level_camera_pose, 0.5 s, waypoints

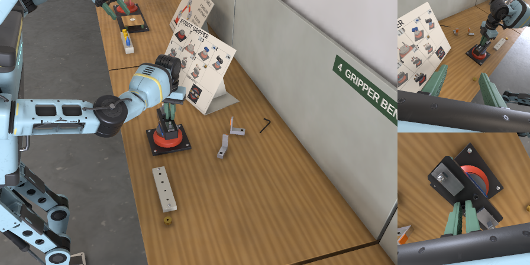R -101 820 1118, -1 100 0, -97 -1 22, 8. L -313 569 1468, 62 57 -54, -65 0 -76, 60. Base. Camera 938, 0 63 78, 100 -1 0
R475705529499600500403499522008 L422642617562557446435500424060 B500500500

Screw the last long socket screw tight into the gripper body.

R475705529499600500403499522023 L422642617562557446434500424060
